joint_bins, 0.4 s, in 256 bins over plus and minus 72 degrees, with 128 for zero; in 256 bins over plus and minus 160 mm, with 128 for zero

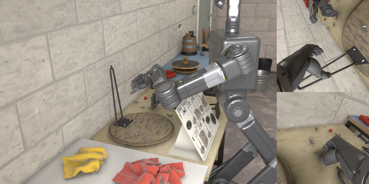R joints -12 20 0 109 -16 -69 88, 380 -382 16, 33 9 -94, 35 -94 3, 7, tips 15 31 124, 15 62 125, 6 44 74, -10 40 66, -21 39 60. L joints 66 7 -85 95 22 -54 -20, 493 -157 223, 82 1 -57, 10 98 16, 81, tips 15 2 124, 21 -95 125, 4 -94 125, -12 -95 122, -28 -96 107. Torso joints 330. Base. Camera 381 1360 818, 5 -93 -37, -100 -4 -4

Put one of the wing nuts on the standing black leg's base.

128 128 128 129 129 127 127 0 128 133 128 129 124 128 128 128 128 128 128 128 128 128 128 128 128 128 128 128 128 128 215 128 128 128 128 128 128 128 128 128 128 128 128 128 128 128 128 128 128 128
